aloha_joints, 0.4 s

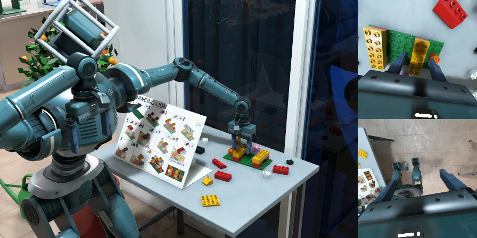R joints 130 54 -84 123 -48 107 -104, 279 -198 437, 0 0 -100, 1 -100 0, 110. L joints 67 87 -97 73 99 -61 -110, 330 631 46, 0 0 -100, -100 5 0, 60. Torso joints 377. Base. Camera 1107 -982 988, -52 75 -41, 83 55 -3
[1.173, 1.517, -1.698, 1.265, 1.721, -1.068, -1.913, 0.55, 2.277, 0.949, -1.470, 2.144, -0.833, 1.872, -1.815, 1.00, 0.377, 0.000, 0.000, 0.000]

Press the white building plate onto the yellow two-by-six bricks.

[1.196, 1.583, -1.665, 1.328, 1.697, -1.120, -1.909, 0.55, 2.277, 0.949, -1.470, 2.145, -0.833, 1.872, -1.815, 1.00, 0.377, 0.000, 0.000, 0.000]
